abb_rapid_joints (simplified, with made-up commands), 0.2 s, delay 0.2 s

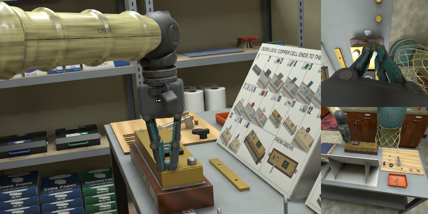R joints 102 72 76 120 -89 -85 151, 614 -382 103, 0 0 -100, -97 24 0, 13. Torso joints 644. Camera 509 -1206 381, 12 97 -21, 99 -14 -8
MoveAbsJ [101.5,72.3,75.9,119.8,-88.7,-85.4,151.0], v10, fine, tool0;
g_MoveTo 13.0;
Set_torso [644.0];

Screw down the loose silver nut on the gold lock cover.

MoveAbsJ [101.6,72.3,75.9,119.9,-88.6,-85.4,150.7], v10, fine, tool0;
g_MoveTo 28.0;
